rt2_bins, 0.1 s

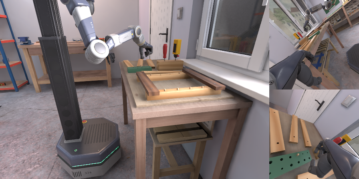R 481 -15 874, 12 12 -99, 70 70 17, 13, tips 18 27 107, 18 67 108, 7 43 74, -10 40 66, -21 39 60. L 224 456 763, 21 -32 -93, -50 78 -38, 61, tips 15 -9 125, 23 -84 126, 6 -84 125, -10 -40 66, -22 -39 59. Base. Camera 252 -1034 1065, 13 91 -39, 99 -15 -2

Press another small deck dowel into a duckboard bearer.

0 124 138 117 124 132 128 220 128 128 128 128 128 128 128 128 128 128 128 128 128 128 128 128 128 128 128 128 127 93 128 128 128 128 128 128 128 128 128 128 128 128 128 128 128 128 128 128
